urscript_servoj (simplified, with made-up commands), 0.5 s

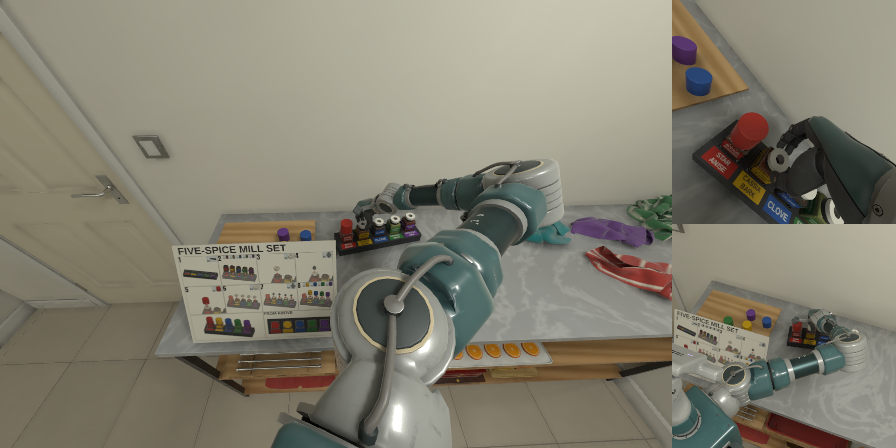R joints 87 122 -122 90 66 -19 35, 187 -693 104, 2 -1 -100, 69 -73 2, 32, tips 15 23 125, 24 71 126, 6 69 125, -10 43 56, -22 41 51. Torso joints 844. Base. Head -70 45. Camera 77 -84 708, 24 -66 -71, -94 -34 0
servoj([1.5161, 2.1337, -2.1355, 1.5779, 1.1576, -0.3394, 0.6126])
rq_move(170)
set_thumb([0.015, 0.023, 0.125])
set_index([0.024, 0.071, 0.126])
set_middle([0.006, 0.069, 0.125])
set_ring([-0.010, 0.043, 0.056])
set_little([-0.022, 0.041, 0.051])
set_torso([0.844])
set_base([0.000, 0.000, 0.0000])
set_head([-1.2216, 0.7797])

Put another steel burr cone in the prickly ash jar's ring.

servoj([1.3790, 2.1649, -1.9196, 1.6716, 1.3180, -0.4486, 0.4615])
rq_move(136)
set_thumb([0.015, 0.017, 0.125])
set_index([0.024, 0.077, 0.126])
set_middle([0.006, 0.076, 0.125])
set_ring([-0.010, 0.041, 0.061])
set_little([-0.021, 0.039, 0.056])
set_base([0.000, 0.000, -0.0002])
set_head([-1.2205, 0.7796])
